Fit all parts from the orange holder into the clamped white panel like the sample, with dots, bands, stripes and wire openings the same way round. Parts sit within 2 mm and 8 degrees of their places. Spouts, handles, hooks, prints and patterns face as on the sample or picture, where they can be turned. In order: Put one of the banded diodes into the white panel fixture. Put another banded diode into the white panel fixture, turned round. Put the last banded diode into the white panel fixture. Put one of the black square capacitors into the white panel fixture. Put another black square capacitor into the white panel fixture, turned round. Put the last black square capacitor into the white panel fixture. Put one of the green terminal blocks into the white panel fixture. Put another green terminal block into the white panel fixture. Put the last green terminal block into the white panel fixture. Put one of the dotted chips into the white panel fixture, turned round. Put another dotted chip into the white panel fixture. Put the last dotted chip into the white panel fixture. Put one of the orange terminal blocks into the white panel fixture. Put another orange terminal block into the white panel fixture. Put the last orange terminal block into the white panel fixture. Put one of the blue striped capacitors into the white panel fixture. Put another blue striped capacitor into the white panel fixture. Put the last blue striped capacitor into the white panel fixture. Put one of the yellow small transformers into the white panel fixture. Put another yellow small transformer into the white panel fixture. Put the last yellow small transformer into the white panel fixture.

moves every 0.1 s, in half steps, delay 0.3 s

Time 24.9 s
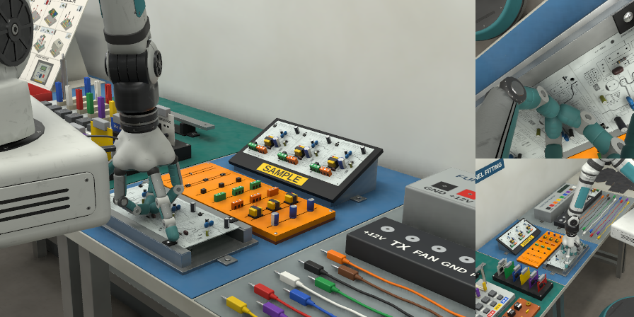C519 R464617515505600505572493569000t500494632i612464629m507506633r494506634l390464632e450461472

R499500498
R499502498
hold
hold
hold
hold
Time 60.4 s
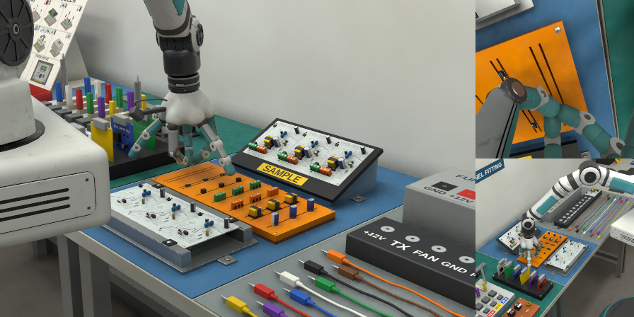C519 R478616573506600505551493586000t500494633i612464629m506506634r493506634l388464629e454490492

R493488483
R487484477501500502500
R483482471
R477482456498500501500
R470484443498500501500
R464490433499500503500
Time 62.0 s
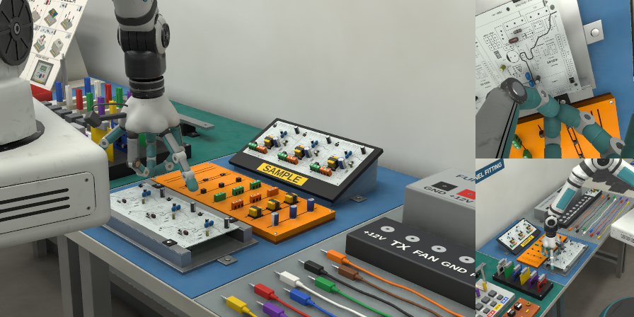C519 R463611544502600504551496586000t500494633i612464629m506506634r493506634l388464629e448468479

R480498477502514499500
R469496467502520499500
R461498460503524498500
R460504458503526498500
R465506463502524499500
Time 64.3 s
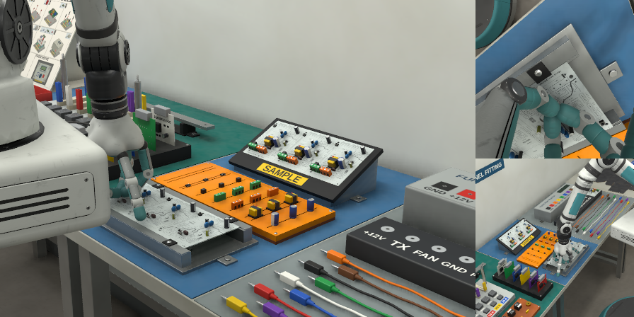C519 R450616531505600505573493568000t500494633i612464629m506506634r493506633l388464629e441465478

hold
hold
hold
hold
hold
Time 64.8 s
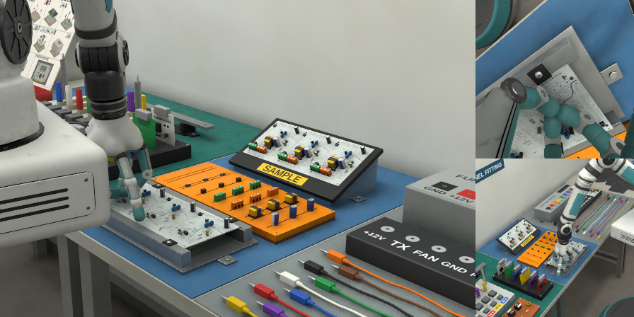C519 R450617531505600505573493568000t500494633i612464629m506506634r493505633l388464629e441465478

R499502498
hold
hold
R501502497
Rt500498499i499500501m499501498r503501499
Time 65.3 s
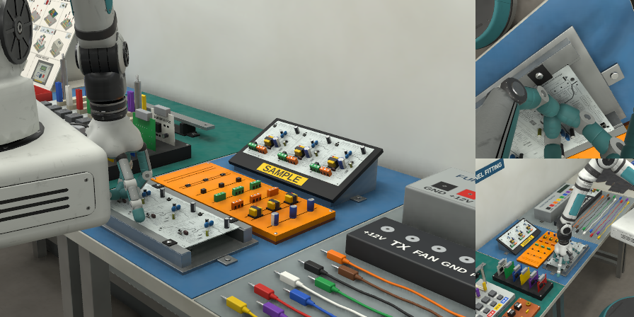C519 R450617531505600505573493568000t500494633i612464629m506506634r493505633l388464629e441465478

Rt500494499m501503498r501505499
Rt500492499m502505499r499508499
R499500498t500494500i500500501r498509500
Rr498505501
Ri501500499m500502500r499501501
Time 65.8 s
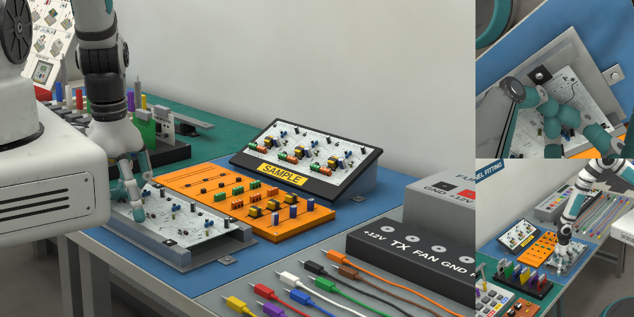C519 R450617531505600505573493568002t500492632i611464630m507507633r493506632l388464629e441466478

hold
hold
Rr500499500
R499492498
R499484498
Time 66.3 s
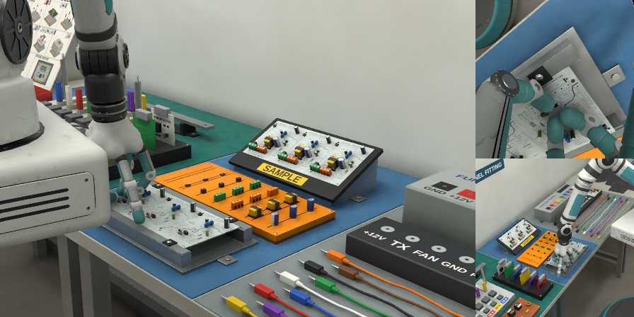C519 R450618531505600505573493568013t500486632i611464630m508511633r492513633l388464629e441466478

R501480497
R501482497
R500488496
hold
R499498498
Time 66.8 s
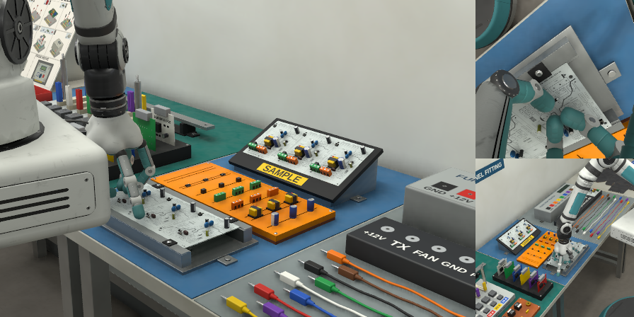C519 R450615531505600505573493568013t500486632i612464629m508512633r492512633l388464629e441464477

hold
R502498499t500498500m501501500r499501500
R512498505t500495500m503504500r497504500
R527498510498500501500t500494500m504504500
R540498518t500496500
R553498525499500503500
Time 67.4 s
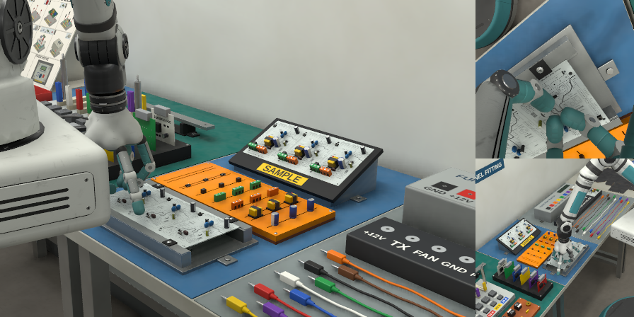C519 R450614531505600505573493568014t500485633i612464629m508512633r491512632l388464629e441464476

R568498530498500504500r499501500
R578498536497502502500
R582500538497502502500
R581498537498500504500
R571500531
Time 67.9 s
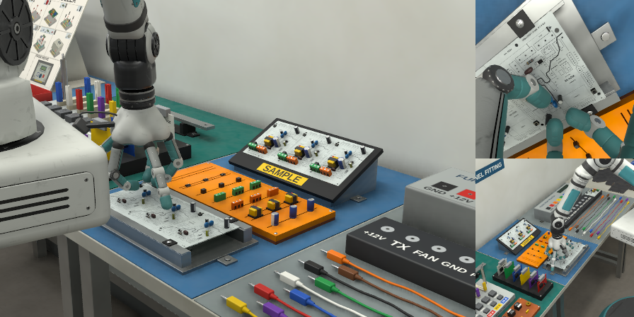C519 R462614537503600503574496568023t500480632i612464629m512516633r489516633l388464629e448467478

R558502524498500501500
R538510518
R522514510
R508510502
hold
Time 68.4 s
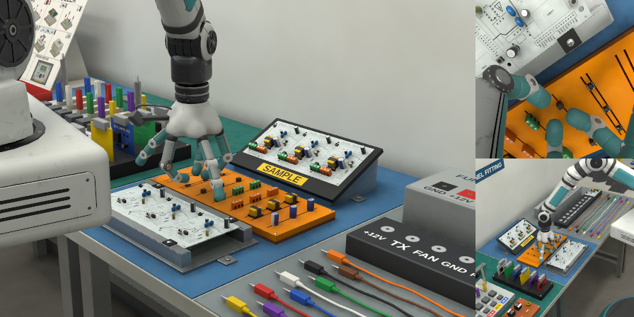C519 R484615547500600500574500567024t500480632i612464629m512516633r488516632l388464629e460477483

hold
R501496497
hold
hold
hold
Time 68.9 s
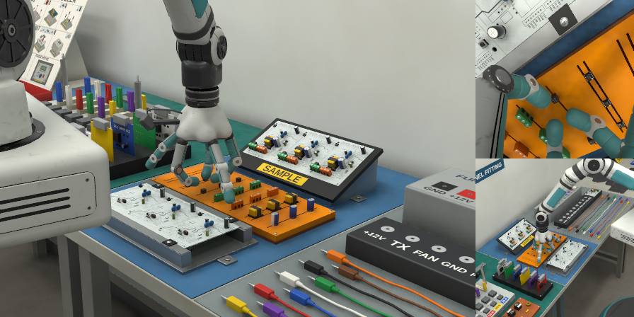C519 R485617548500600500574500567024t500480632i612464629m512516633r488516632l388464629e461479484

R499506498t500503500m498497500r502497500l499500500
R499516498t500501499m499499499r501499499
R499518498t500507496i499500501m496495496r504495496l502500502
R498514497t500502500i501500500m498499500r501498500l501500501
R498506497t500502499m498498499r501498499
Rt500506496i497501503m496494496r504495496l503501503
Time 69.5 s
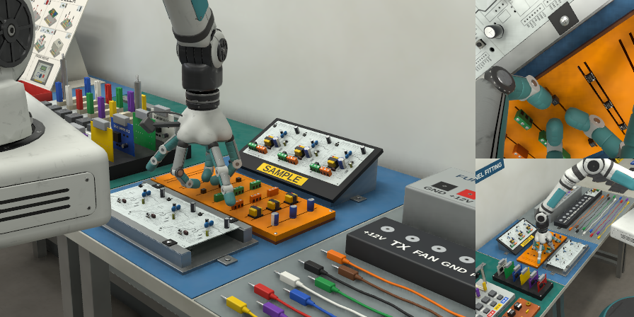C519 R486619548500600500574500567020t500482632i612464629m511514633r489515632l386463628e461480484

Rt500500501i499500501m500499501r501500501l500500499
Rt500503499i498500501m499498499r502498499l501500501
Rt500497504i501499499m501502503r498502503l498499498
Rt500502502m499499502r501499502l497499497
Rt500502502m498498502r501498502
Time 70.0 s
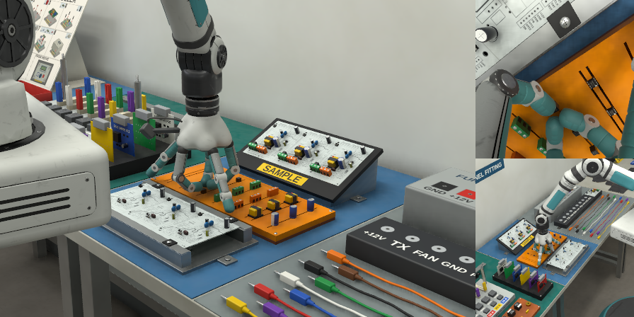C519 R485621548500600500574500567010t500487630i612464630m508510630r492511630l390464632e461481485

Rt500504501r502497501
Rt500504500m497496500r503496500
Rt500505500m497496500r503496500
Rt500503500m498497500r504496500
Rt500501498i499501501m498499498r502499498l499500499
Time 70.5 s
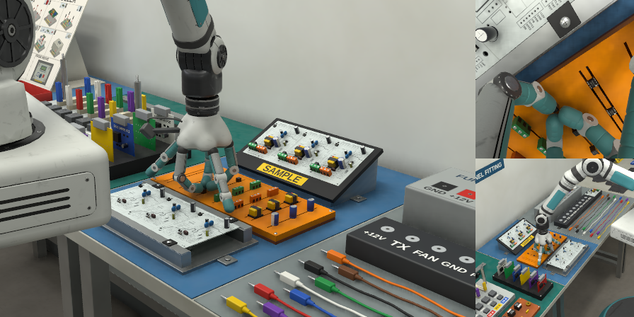C519 R485621548500600500574500567006t500489632i613463629m507509633r493509633l389464631e461481485

Ri498501502l500501500
Ri497501502l501500501
Ri497501502
Rt500502499i497501502l500500499
Ri497501503
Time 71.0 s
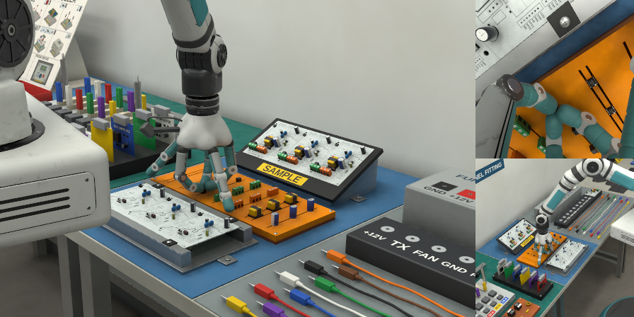C519 R485621548500600500574500567004t500490633i611464630m507507633r493508633l390464632e461481485

hold
Rl502501502
R501492497l502500502
R501482497i501500499
R499474498l502500501
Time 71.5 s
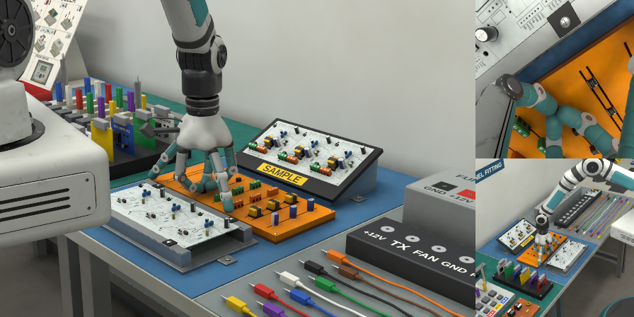C519 R485621548500600500574500567005t500490633i607465635m507508633r493508633l392465633e461481485

R498474497
R499482498i499500501
hold
hold
Ri501500499
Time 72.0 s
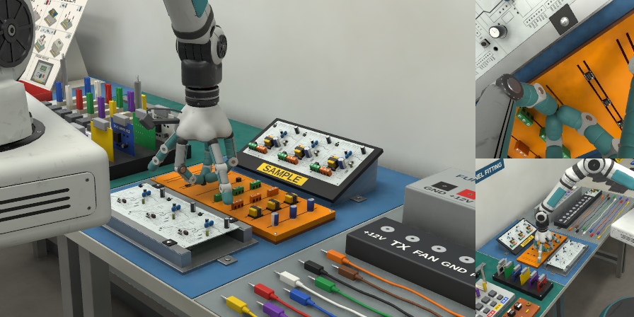C519 R485616548500600500574500567005t500490633i608465634m507508633r493508633l395465635e461478483

R498496497
R489490493
R476484491
R457486485
R440488479
R422492473
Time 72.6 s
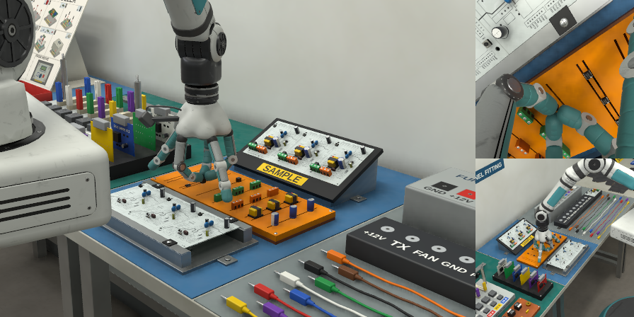C519 R485615548500600500574500567005t500490633i606466636m507508633r493508633l395465635e460477483

R413494469
R409498469
R411498470
R422500473
R436500477
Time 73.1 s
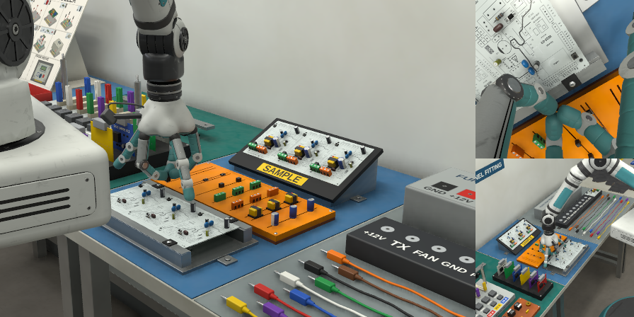C519 R467613543501600500574499567005t500490633i605466636m507508633r493508633l395465635e451470480

R452502481
R467506487
R482510492
R493512495
R496508498
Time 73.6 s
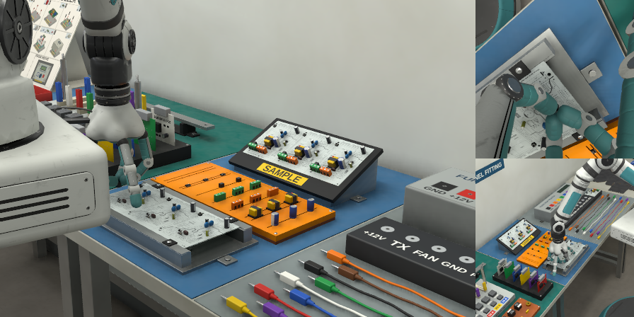C519 R447614536501600500574499567005t500490633i605466636m507508633r493508633l395465635e440466479

hold
hold
hold
hold
R499498498
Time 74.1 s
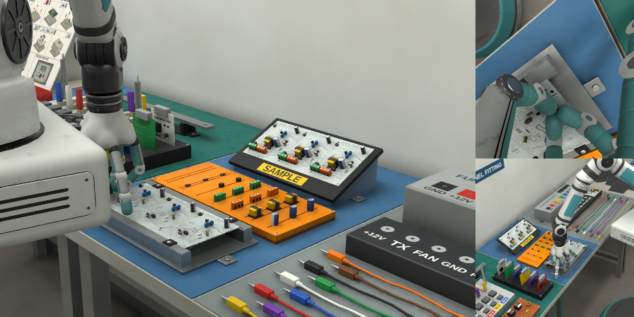C519 R445616536500600500574500567005t500490633i605466636m507508633r493508633l395465635e440467480

R496498498
R498498497
R502498496
hold
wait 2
R499502498
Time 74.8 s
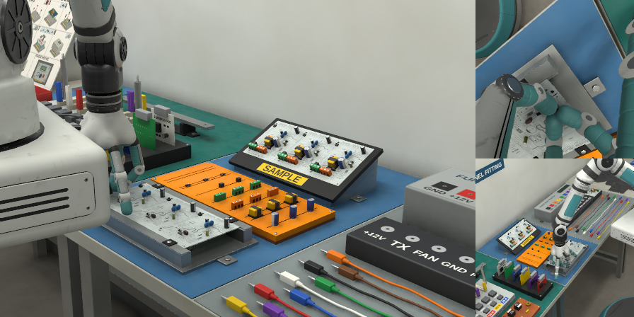C519 R445616536500600500574500567005t500490633i605466636m507508633r493508633l395465635e440467480

R499504498
hold
hold
R501498497
hold
hold
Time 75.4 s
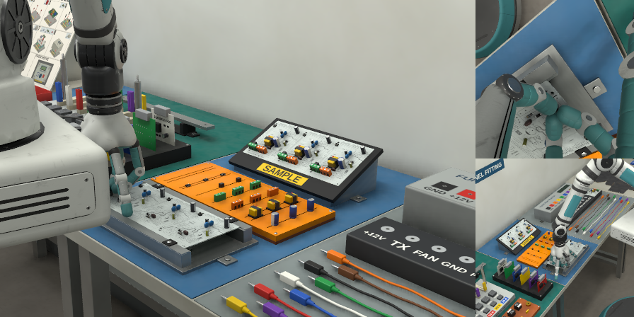C519 R445617536500600500574500567005t500490633i605466636m507508633r493508633l395465635e440468480

R499500498
R499502498
hold
hold
hold
Rt500501499i502499499m499500499r501500499
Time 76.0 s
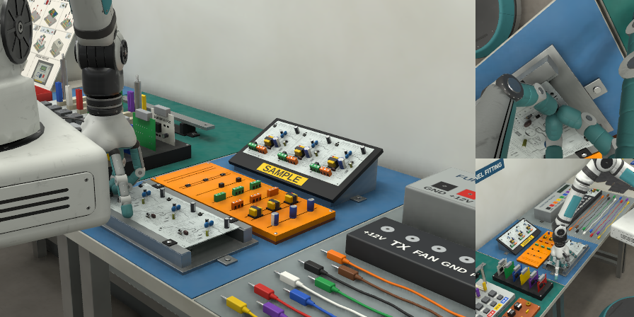C519 R445617536500600500574500567005t500490633i605466636m507508633r493508633l395465635e440468481

Rt500500499i501500500m500499500r500499500
Rt500499500m500501500r500501500
Rm501501500r499501500
Rt500498501m501502500r499502500
Rt500495501i504498497m502504500r498504500l496499497
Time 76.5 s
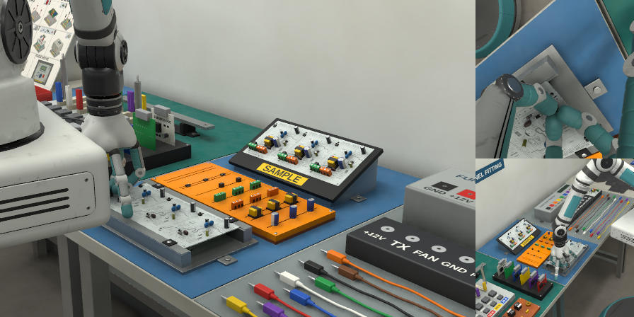C519 R445617536500600500574500567005t500490632i606466635m507508633r493508633l395465635e440468481

Rt500496500i505498496r499503500l494499496
hold
Ri505498495m500501500l496499497
hold
R499494498l499499499
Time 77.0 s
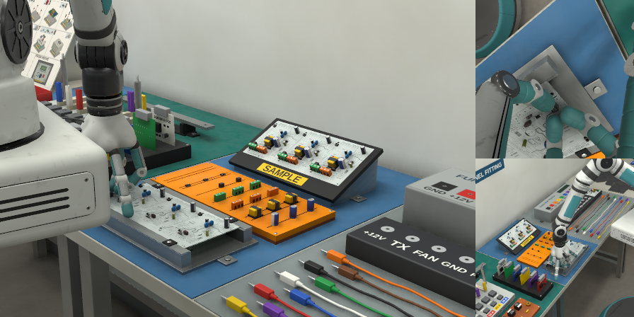C519 R445617536500600500574500567014t500485633i609465633m509512633r491512633l389464631e440468481

R499486498i504499496
R499480498i503499498
R501476497
R501480497i504499496
R500488496i502499498
hold
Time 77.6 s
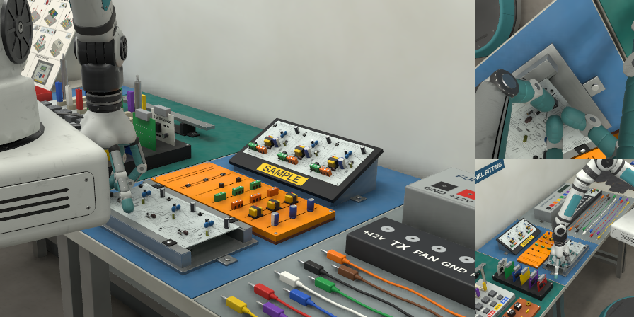C519 R445614536500600500574500567014t500485633i610464632m509512633r491512633l388463630e440466479

R499498498
hold
R507498500t500497500m502503500r498503500
R520498507499502503500t500495500m503504500r497504500
R536498514t500495500
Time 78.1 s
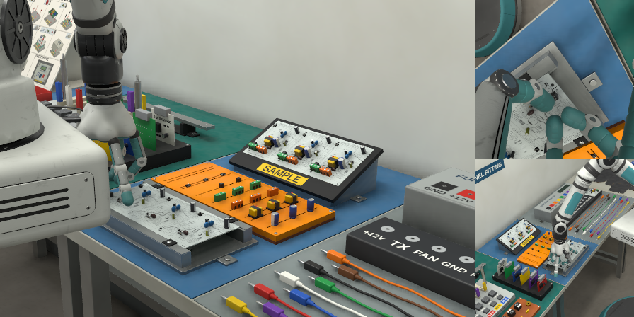C519 R445612536500600500574500567014t500485633i613463629m509512633r491512633l388463630e440465478

R553498520
R567498524498498501500
R580498530497498502500
R587498535
R590498536499500503500
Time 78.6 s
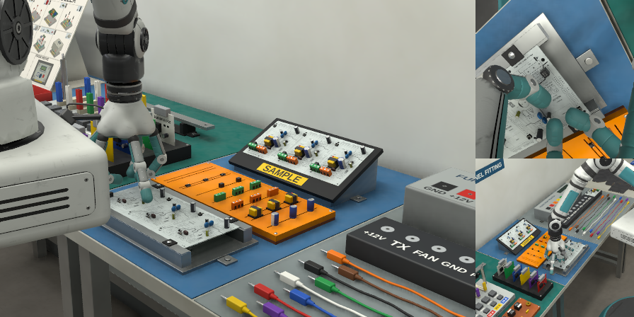C519 R456612540499600499574502567024t500480633i613463629m512516633r488516633l388463630e446468480

R590500536499500503500
R589502534498500501500
R582504531498500501500
R570504526498500501500
R552510519498500501500
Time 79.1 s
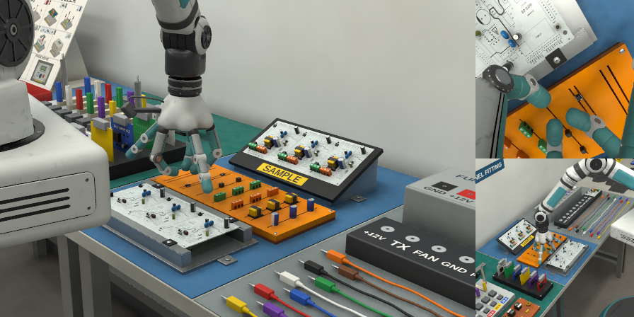C519 R479613550496600497574505567024t500480633i613463629m512516633r488516633l388463630e457476483

R532516512
R516514504
R504506500
hold
hold
